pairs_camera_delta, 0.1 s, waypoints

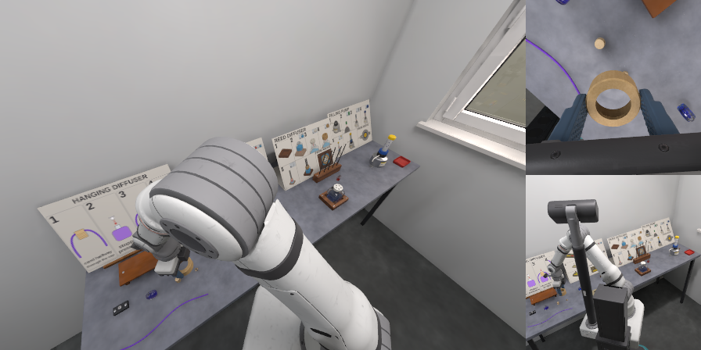R -273 306 598, 0 71 71, 1 -71 71, 57. Base. Camera 766, 0 -70 -71

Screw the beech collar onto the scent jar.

position x=+20 y=-18 z=+12 rotation rx=+0.3 ry=-3.9 rz=-4.5 grip=-10 | base forward=+0 left=+0 turn_left=+0.0
